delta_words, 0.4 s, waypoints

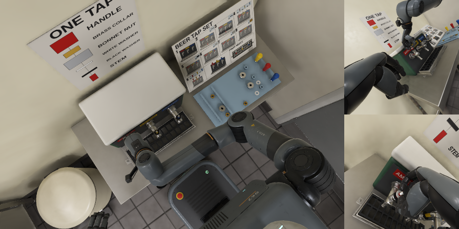R -148 1118 88, 0 100 1, -57 -1 82, 6, tips 17 29 108, 25 59 109, 6 45 63, -13 42 57. L -259 1130 -201, 6 84 53, -6 54 -84, 22, tips 17 -27 123, 25 -66 124, 6 -66 125, -14 -66 121. Base. Camera 2107, 0 98 19, 100 0 0

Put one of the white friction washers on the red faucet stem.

R down 9 tipaway 0 close 2t500501499i500500500m500500500r500501500 L right 0 open 1t500501500i500500500m500500500r500500500 B500500500
